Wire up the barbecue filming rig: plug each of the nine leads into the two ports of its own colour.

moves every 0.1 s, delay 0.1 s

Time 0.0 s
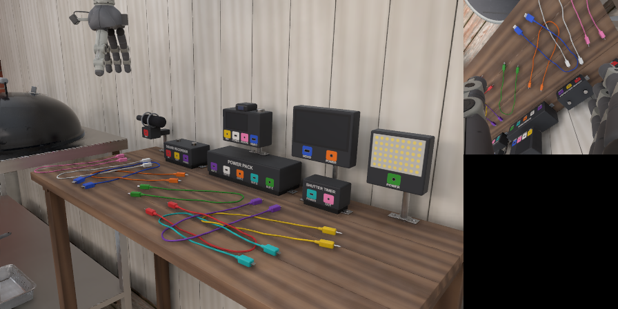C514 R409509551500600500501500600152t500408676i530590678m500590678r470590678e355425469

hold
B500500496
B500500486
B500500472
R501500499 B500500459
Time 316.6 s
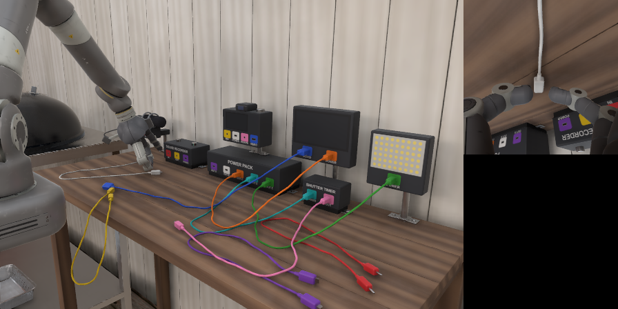C514 R434590560534593512487492599020t500478657i530623658m500521660r470625657e384459482

R500513499
R500508500
R500504500
Rt500499501
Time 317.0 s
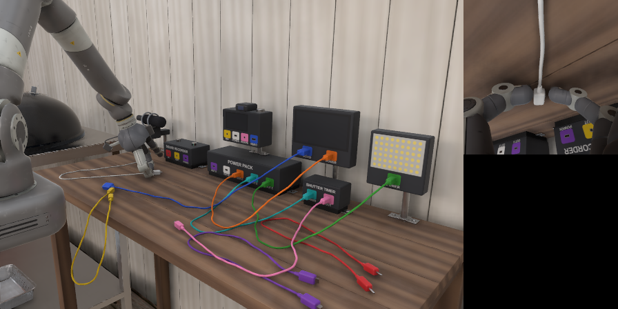C514 R434595560534593512487492599020t500478657i530623658m500521660r470625657e384462485

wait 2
Rt500504501m500495500
hold
Rt500504501m500495500
Rt500503500m500495500
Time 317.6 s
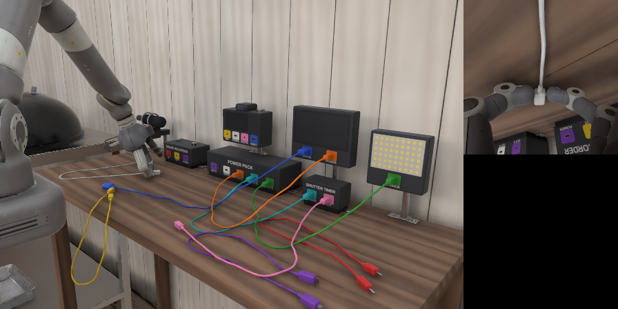C514 R434595559534593512487492599014t500480657i530623658m500517660r470625657e384462485

Rt500503498i500501499m500492496r500498501
Rt500512492i500498502m500478485r500495504
Rt500521486i500494505m500466473r500493506
Rt500522485i500491507m500466473r500492506
R500498500t500521488i500490508m500468478r500492506
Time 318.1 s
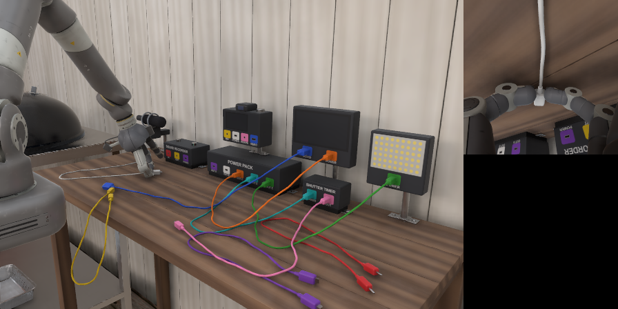C514 R434595560534593512487492599009t500482657i530619662m500514659r470620661e384462486

R500494499t500517490i500489508m500472482r500492506
R500487499t500519489m500470480r500492505
R500478500m500470479r500492505
R500479500t500516490i500497502m500474482r500492505
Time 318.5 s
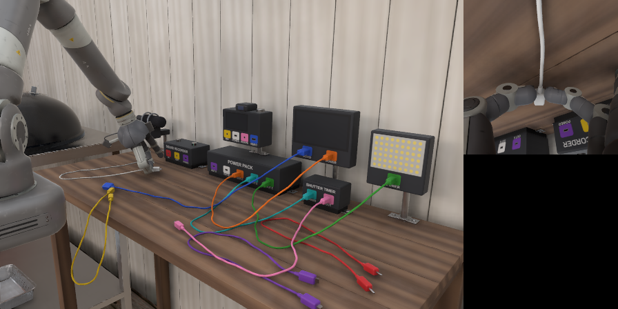C514 R434591560534593512487492599009t500482657i530608670m500514660r470609668e384460484

R501490499t500513492i500496502m500478486r500492505
R501498500t500511494i500497502m500481489r500492505
Rr500491504
Ri500498501r500494503
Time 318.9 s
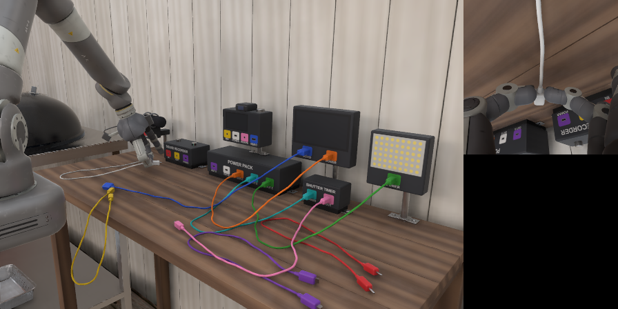C514 R434587559534593512487492599009t500482657i530605672m500514660r470600674e385458481

Ri500513490r500518489
Ri500516488r500524485
Ri500519486r500524484
Ri500513489r500515488
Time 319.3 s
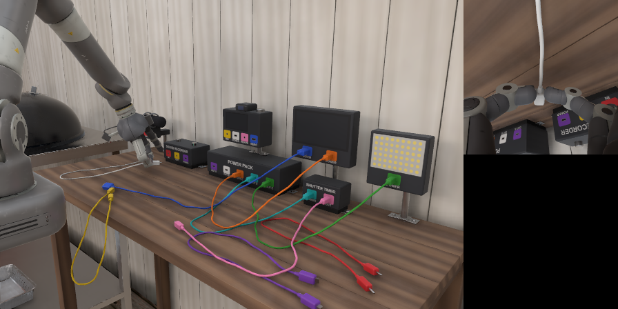C514 R434587559534593512487492599009t500482657i530616664m500514660r470615665e385458481

hold
hold
hold
hold
hold
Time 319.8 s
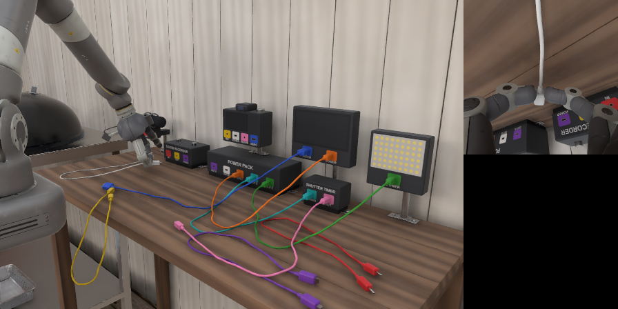C514 R434587559534593512487492599009t500482657i530626655m500514660r470626656e385458481

hold
R503488494
R507477485
R514476469500498500500
R521480455499496500500
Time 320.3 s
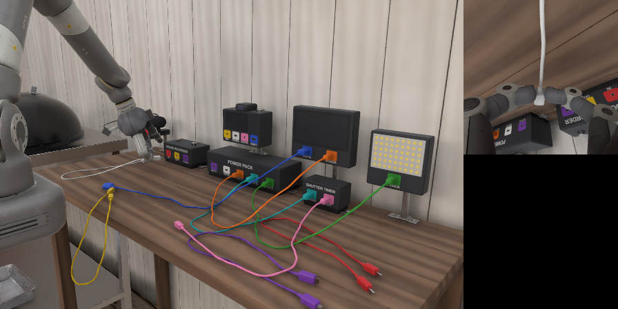C514 R436580555534593513486492599009t500482657i530626655m500514660r470626656e385454476

R524484448499493499500
R523486447499489499500
R524488447499486499500
R525490447498485500500
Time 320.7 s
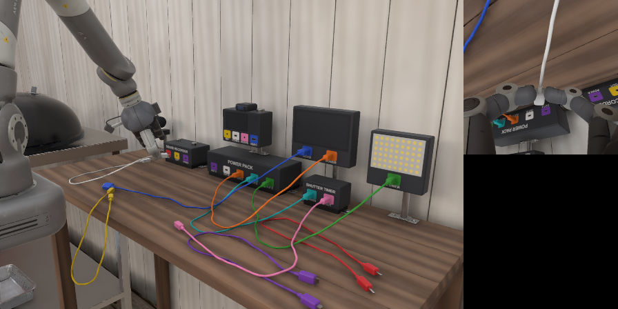C514 R446573532533593517472492596009t500482657i530626655m500514660r470626656e391443457

R525491447498484500500
R525493451498484499500
R525500469499485499500
R525508489499486499500
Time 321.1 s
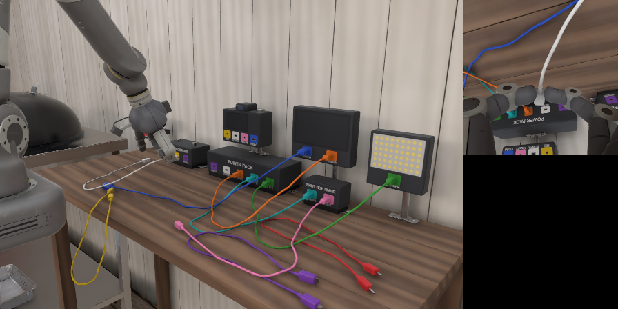C514 R457570510529593523450494586009t500482657i530626655m500514660r470626656e396437436

R527514500498487499500
R529519514498488499500
R532525529499489499500
R535528539500491499500
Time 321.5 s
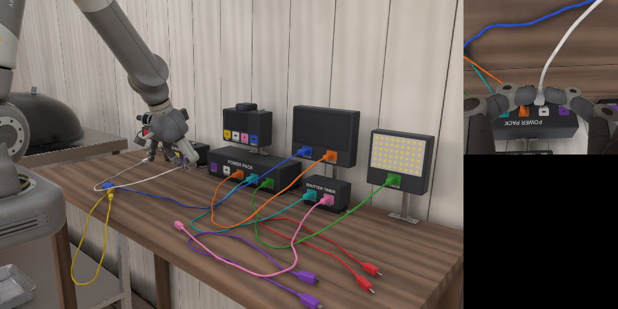C514 R469577513525593527434496575009t500482657i530626655m500514660r470626656e403440443

R535527540500494499500e537524539
R528519532501497499500e527521530
R520510524501498499500e517515519
R511503513e508507509
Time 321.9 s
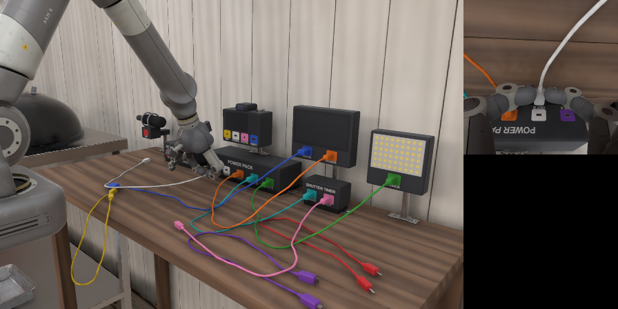C514 R483587528524593528428497569009t500482657i530626655m500514660r470626656e419449460

R504500504e503502502
Re500500499
hold
hold
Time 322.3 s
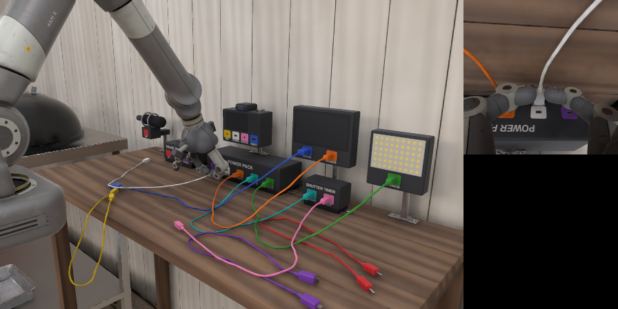C514 R485588530524593529428497569009t500482657i530626655m500514660r470626656e421451462

hold
R506500507
R512500514499500499500
R512501513
R508500509
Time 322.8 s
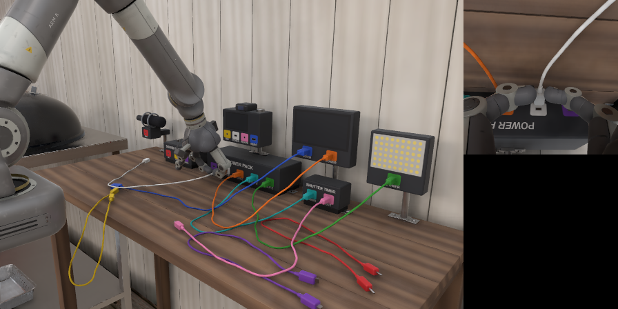C514 R488588533525593528428498569009t500482657i530626655m500514660r470626656e422453465

R505499505
R505500505
R504501505
R505500506
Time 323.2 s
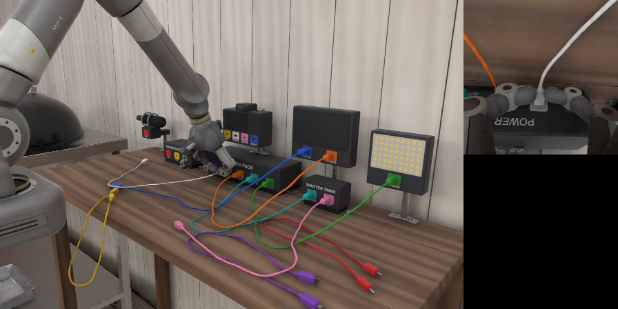C514 R490588536525593528428498569009t500482657i530626655m500514660r470626656e423455467

R506501506501499500500
R507501507
R508500509
R508501508500499500500
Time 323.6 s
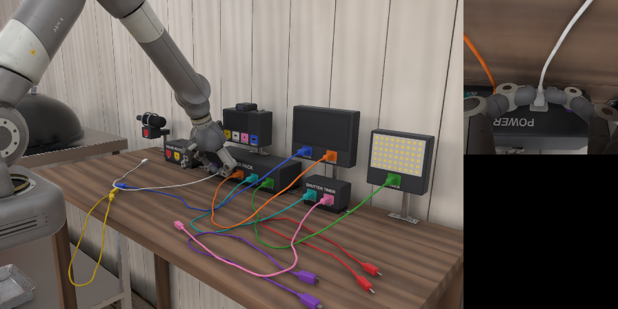C514 R491588537525593529427498569009t500482657i530626655m500514660r470626656e424456467

hold
R506502506
R504502504
R502501502
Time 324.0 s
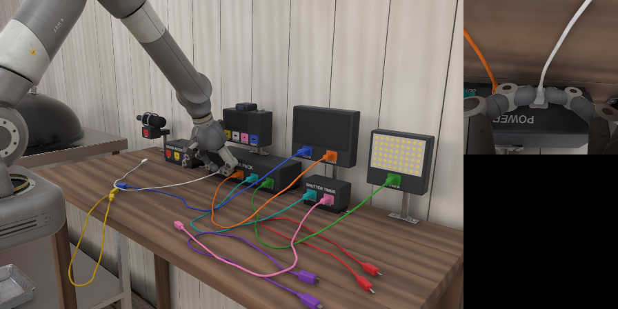C514 R492588537524593529427498568009t500482657i530626655m500515659r470626656e425456467

R502501502500500500500
R502501502
hold
hold
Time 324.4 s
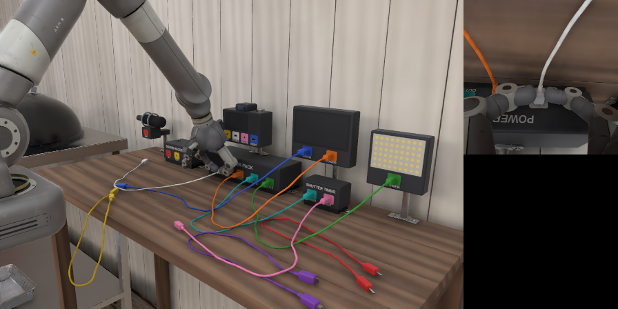C514 R492588537525592529427498568009t500482657i530626655m500514659r470626656e424455467

R501501501t500506497m500490495
R500500500t500499500m500499500
R497498497t500498500m500501500
R492495493t500498500m500502500
R479484490
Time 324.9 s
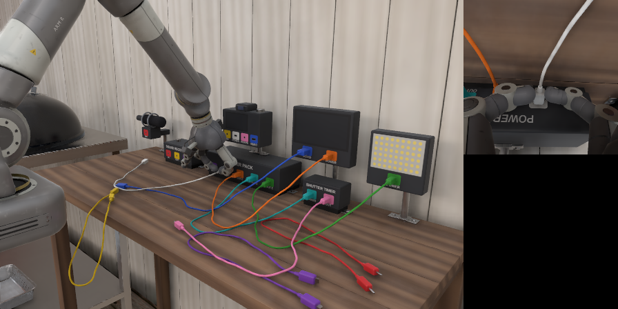C514 R491587536525592529427498568011t500481657i530626655m500515660r470626656e424455466

R468475493i500499501m500502500r500499500
R462477509r500499501e465487496
R460485526499499500500t500500501m500501501
R460491536499497501500i500499501
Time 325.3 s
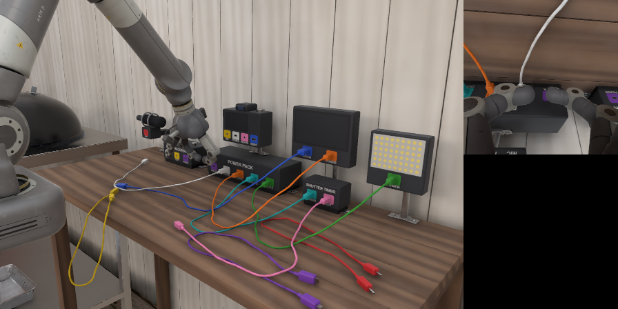C514 R477578537525592530427498568014t500480657i530625656m500517659r470626656e413448461

R461492538499494501500
R461494537500491501500m500501500
R460497537501489501500
R461499537501488501500
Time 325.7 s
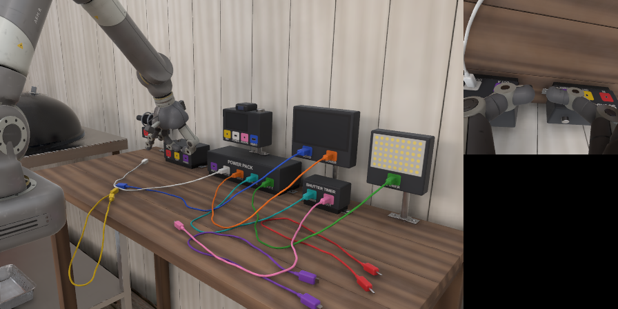C514 R459575554520593531420497560015t500480658i530625657m500518660r470625657e405449466

R461500537501487502500
R461502537500487502500
R462504537500487502500e497511518
R461505537501487502500
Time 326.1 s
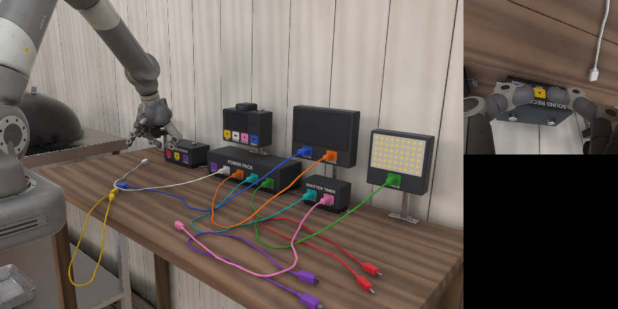C514 R441575571512593534410496543015t500480658i530625657m500518660r470625657e404452472

R461507537501488502500
R462510536501488502500
R465513533501488502500
R479518520501493501500
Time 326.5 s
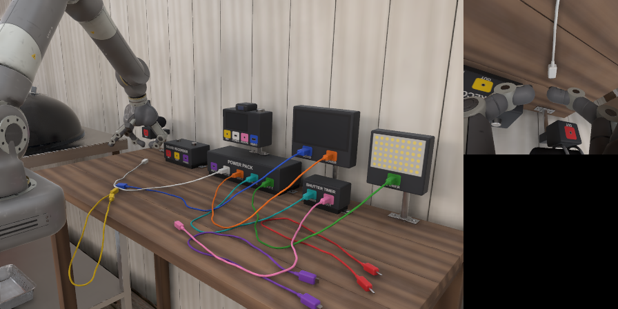C514 R424579588503593536404493526015t500480658i530625657m500518660r470625657e403459482

R493520507
R499513501501499501500
hold
R501499499500500500500
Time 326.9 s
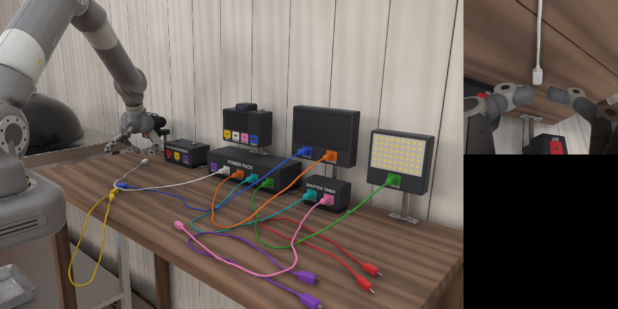C514 R420586592500593537403492521015t500480658i530625657m500518660r470625657e404465487

hold
hold
R501508498t500497500m500503500
R500516496
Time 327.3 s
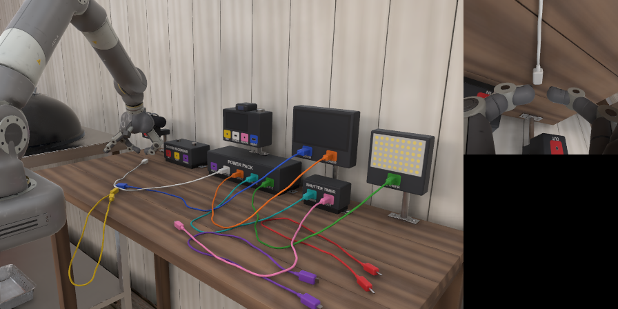C514 R420586592500593537403492521015t500480658i530625657m500518660r470625657e404464487

R499519497m500502500
R499517498
R500513498
R501508500
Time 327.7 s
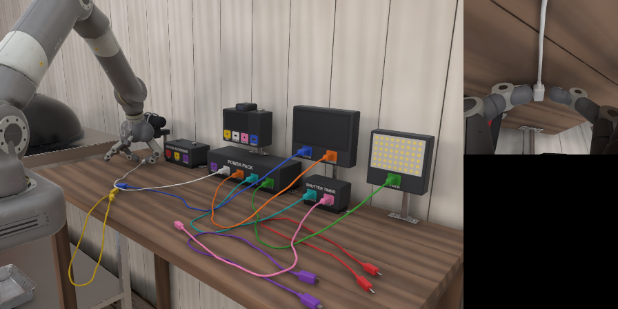C514 R420594590500593536403492521020t500477658i530625657m500521660r470625657e405467489

R501504500
hold
hold
R499502499t500505501m500495500
hold
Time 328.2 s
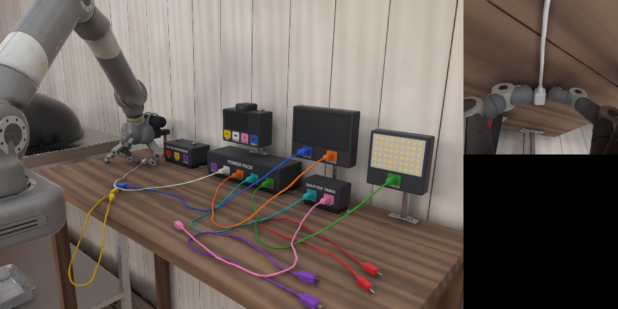C514 R420595590501593537403492521020t500478657i530625657m500521660r470625657e405468490

Rm500495500
Rt500500501m500498500
Rt500507495i500497503m500485491r500498502
Rt500517489i500494505m500471479r500494505
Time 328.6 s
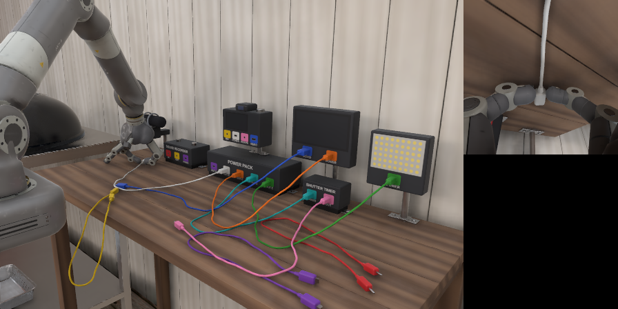C514 R420595590501593537403492521012t500481658i530625657m500517661r470625657e405468490

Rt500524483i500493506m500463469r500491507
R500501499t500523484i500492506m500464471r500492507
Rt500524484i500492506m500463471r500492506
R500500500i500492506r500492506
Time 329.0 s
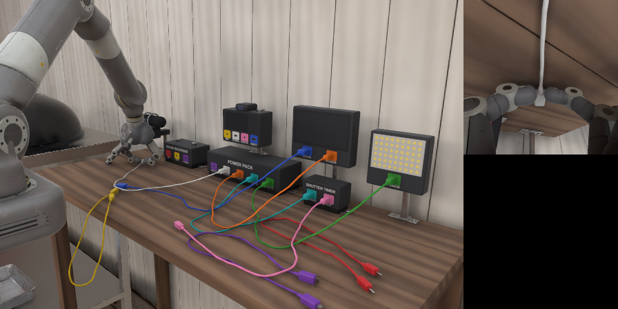C514 R420595590500593536403492521009t500483657i530619661m500515659r470617663e405468490

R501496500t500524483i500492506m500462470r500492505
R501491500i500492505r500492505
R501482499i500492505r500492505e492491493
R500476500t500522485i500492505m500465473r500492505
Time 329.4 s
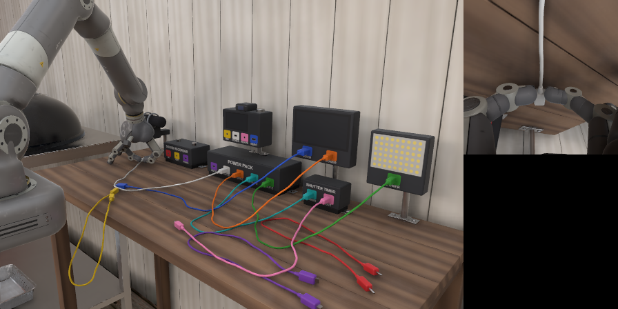C514 R420592590500593536403492521009t500483657i530610668m500515660r470607670e406467489

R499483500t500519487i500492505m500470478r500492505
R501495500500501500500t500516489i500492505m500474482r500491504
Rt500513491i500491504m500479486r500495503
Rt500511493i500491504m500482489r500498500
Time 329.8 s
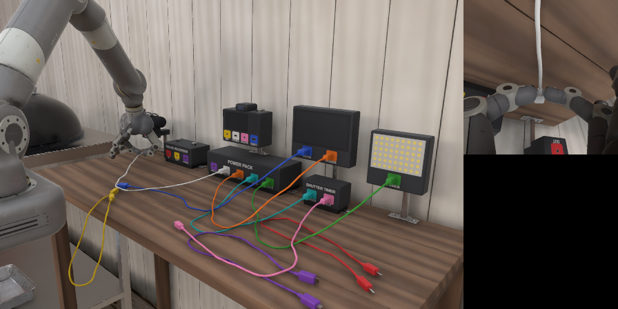C514 R420587590500593537403492522008t500483658i530601673m500514660r470596676e403464487

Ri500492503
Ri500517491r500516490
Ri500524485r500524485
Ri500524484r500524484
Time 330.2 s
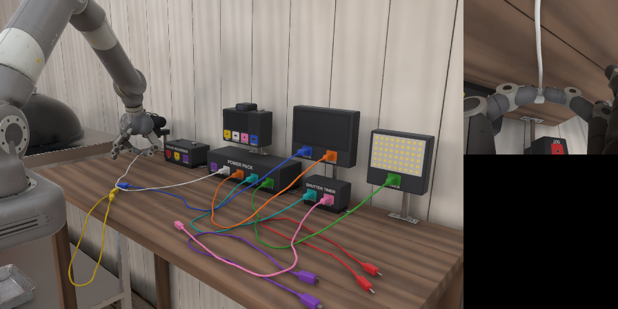C514 R420587590501593537403492522008t500482658i530603672m500514660r470603672e403464487

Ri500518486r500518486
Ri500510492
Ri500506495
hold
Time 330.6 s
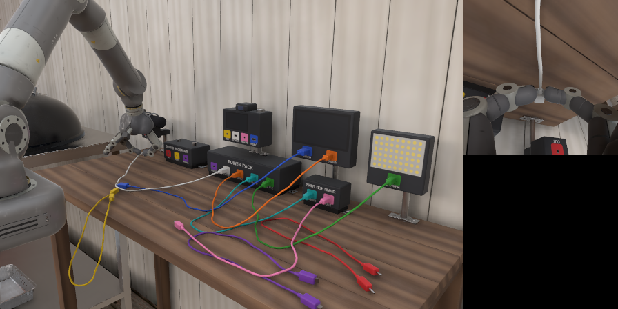C514 R420587590501593537403492522008t500482658i530625656m500514660r470625656e403464487

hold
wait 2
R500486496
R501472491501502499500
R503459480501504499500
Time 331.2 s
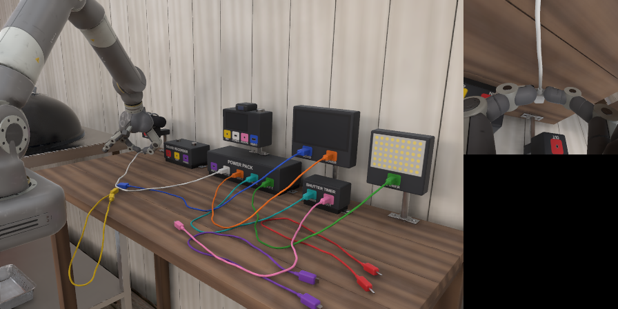C514 R420583589501593537403492522008t500482658i530626655m500514660r470626655e403463485

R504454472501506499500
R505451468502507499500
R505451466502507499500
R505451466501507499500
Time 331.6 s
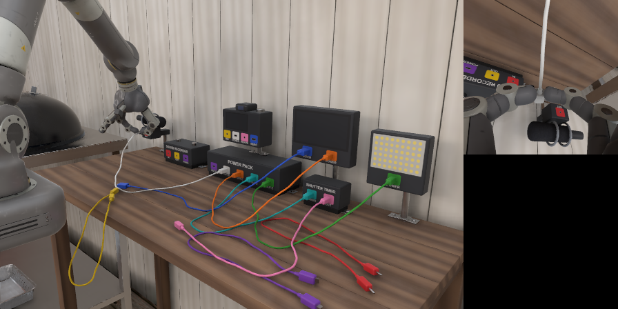C514 R422562577506591540405493531008t500482658i530626655m500514660r470626655e398450469

R505452466501507499500
R507453465501507498500
R510456464501508498500
R522470462501508498500
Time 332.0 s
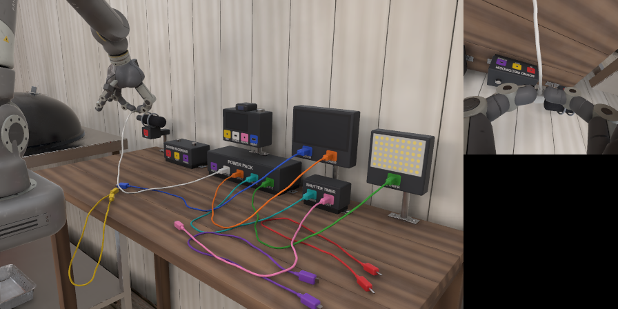C514 R425541561512590542409494540008t500482658i530626655m500514660r470626655e394440448

R534488462501508498500
R542504464501508498500
R546514467501508498500
R547518468501508498500
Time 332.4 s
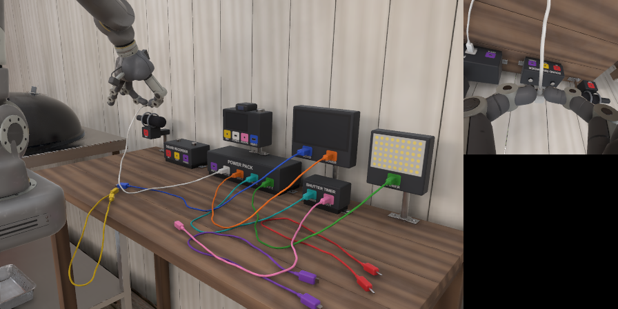C514 R440538545520588542414495551008t500482658i530626655m500514660r470626655e394437432

R546519468501507498500
R546519469501507498500
R546518469501507498500
R547519470501507498500
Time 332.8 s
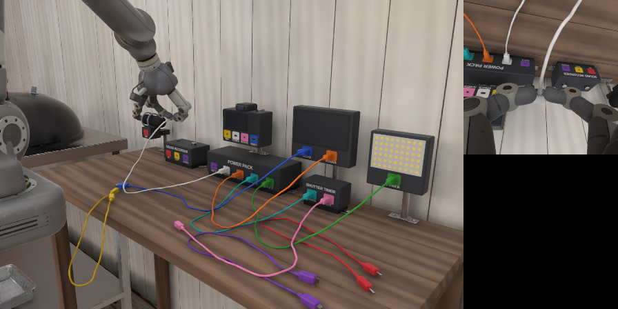C514 R461546531527587541420496560008t500482658i530626655m500514660r470626655e396437430

R547520472501507498500
R549521480501506497500
R548522489501505498500
R537516502
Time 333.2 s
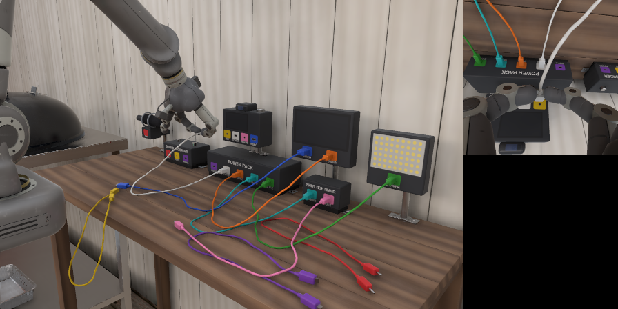C514 R482555520533585540426497567008t500482658i530626655m500514660r470626655e400438435

R524508511500501499500e512507523
R510503510
hold
hold
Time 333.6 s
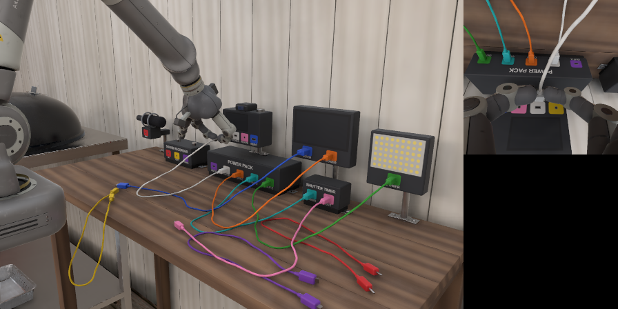C514 R492559523534585539427497569008t500482658i530626655m500514660r470626655e407441445

hold
hold
R502500503503500497500
R505500506505500495500
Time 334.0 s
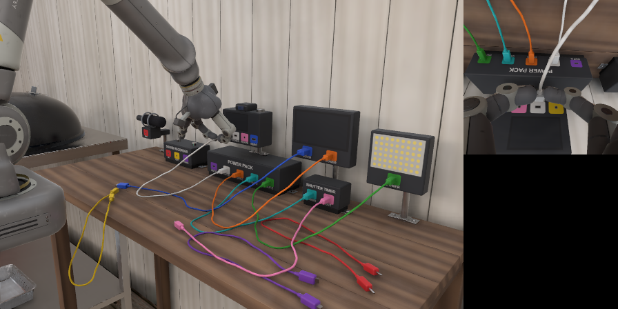C514 R492559523535585540427498569008t500482658i530626655m500514660r470626655e407441445

R506500507505500495500
R505500506505500495500
hold
R501499500
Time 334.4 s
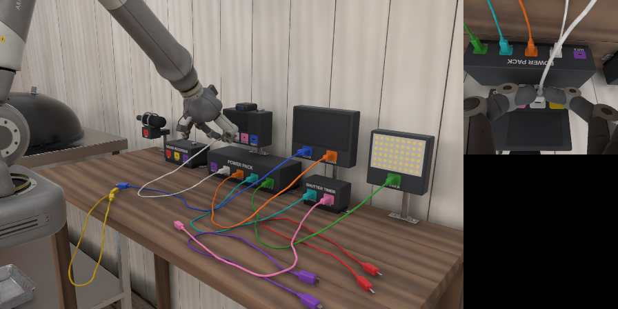C514 R494559525541579546427498569008t500482658i530626655m500514660r470626655e409441443

hold
hold
R501501501
R503501503501501499500
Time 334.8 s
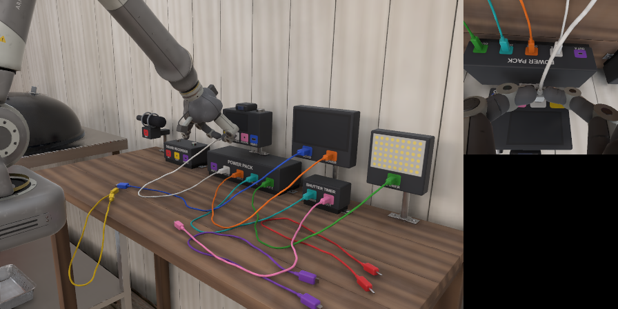C514 R494559526541579546427498569008t500482658i530626655m500514660r470626655e410441443

R505501505
R506500506500500500500
R505500505
R504500505
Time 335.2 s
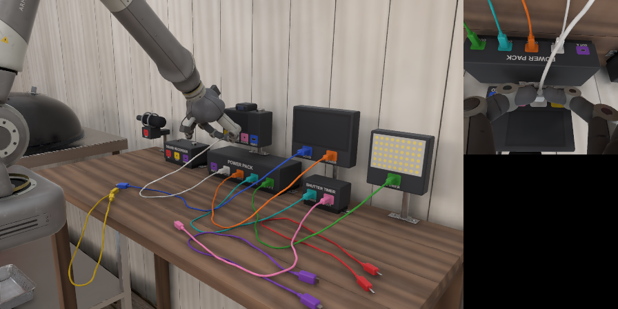C514 R497559528542578546428498569008t500482658i530626655m500514660r470626655e411442445

R504500504
R504500504
R505501505
R506501506500499500500
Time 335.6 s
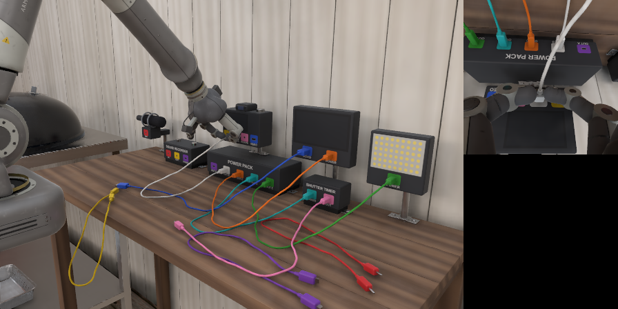C514 R498559529542578546428498569008t500482657i530626655m500514660r470626655e412442446

R506501506
R506500506
R506499506
hold
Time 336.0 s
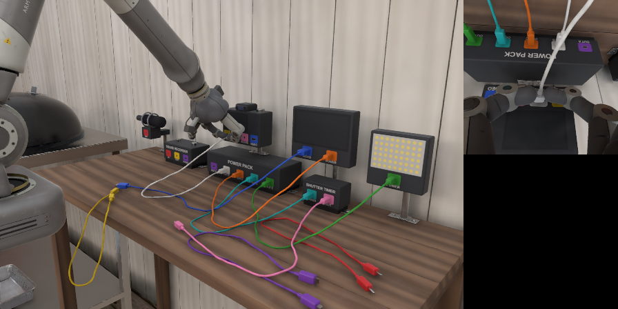C514 R499560530542578547427498568009t500482657i530626655m500514660r470626655e414443447

R502500502
R500499500
hold
R500500500
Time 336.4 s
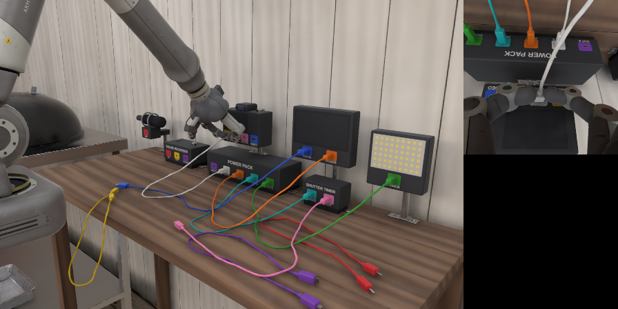C514 R499559530542578547427498568009t500482657i530626655m500514660r470626655e413443446

hold
hold
hold
hold
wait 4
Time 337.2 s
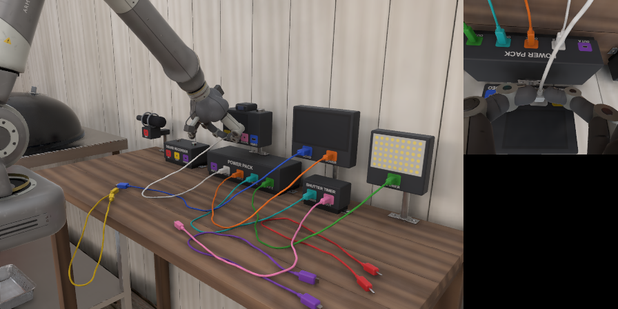C514 R499559530542578547427498568009t500482657i530626655m500514660r470626655e413443446

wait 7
Re503500498
Re505500496
Re505500495
hold
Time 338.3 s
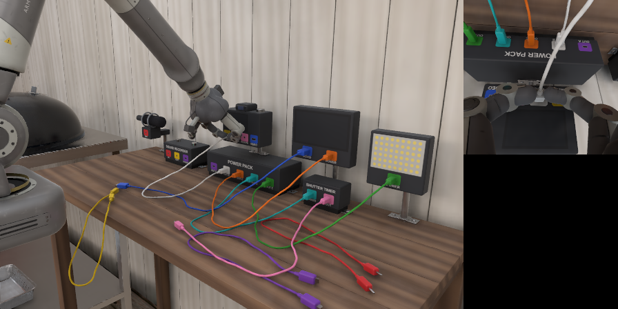C514 R499559530542578547427498568009t500482657i530626655m500514660r470626655e414442446

Re505500496
Re506500495
Re506501495
hold
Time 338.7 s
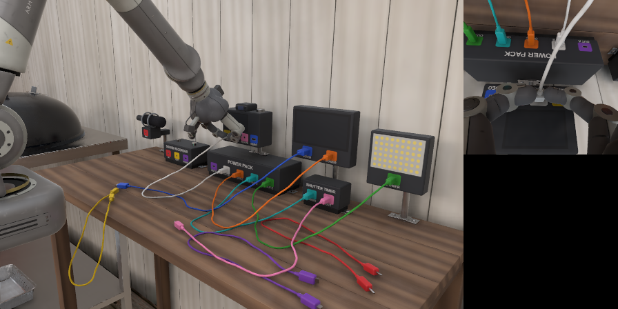C514 R499559530542578547427498568009t500482657i530626655m500514660r470626655e416442444

Re505500496
hold
Re506501496
hold
